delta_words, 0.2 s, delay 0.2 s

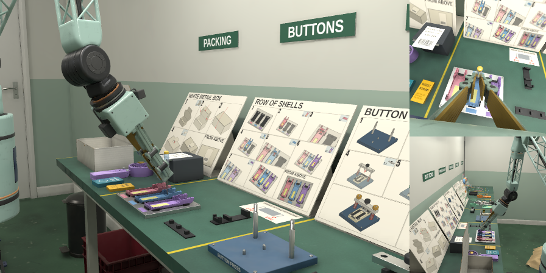R -115 257 1104, 48 81 33, 56 1 -83, 11. Camera 1142, 0 15 99, 100 0 0

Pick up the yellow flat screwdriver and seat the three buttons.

R up 14 away 1 tipleft 1 close 11
